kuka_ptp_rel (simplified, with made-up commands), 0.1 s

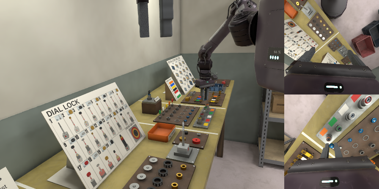R joints 61 136 -120 92 -38 19 134, -50 -652 74, 0 0 -100, 100 9 0, 17. L joints 147 -11 -135 63 -77 73 147, 512 -6 476, 0 0 -100, 0 100 0, 110. Torso joints 797. Base. Camera 674 413 471, -28 -92 -27, -95 31 -6

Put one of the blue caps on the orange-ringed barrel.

R: PTP_REL {A1 1.21, A2 0.91, A3 -0.70, A4 0.05, A5 -0.08, A6 -0.43, A7 2.34}
R: GRIP(0.4)
